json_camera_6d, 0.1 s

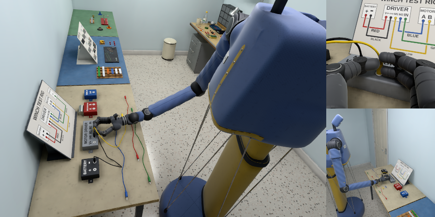R -432 127 1245, -89 23 -39, -44 -66 62, 0, tips 0 -13 159, 15 6 159, -15 11 161. Base. Camera 1017, 13 -76 -64
{"arm": {"position": [-0.432, 0.127, 1.245], "rotation": [0.112, -0.719, -0.686, -0.437, -0.655, 0.616], "gripper": 0.000, "thumb": [0.000, -0.013, 0.159], "index": [0.015, 0.006, 0.159], "middle": [-0.015, 0.011, 0.161]}, "base": [0.000, 0.000, 0.000]}

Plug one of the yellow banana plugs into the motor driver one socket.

{"arm": {"position": [-0.431, 0.129, 1.248], "rotation": [0.108, -0.718, -0.688, -0.438, -0.656, 0.615], "gripper": 0.000, "thumb": [0.000, -0.007, 0.154], "index": [0.015, 0.006, 0.157], "middle": [-0.015, 0.006, 0.156]}, "base": [0.000, 0.000, 0.000]}
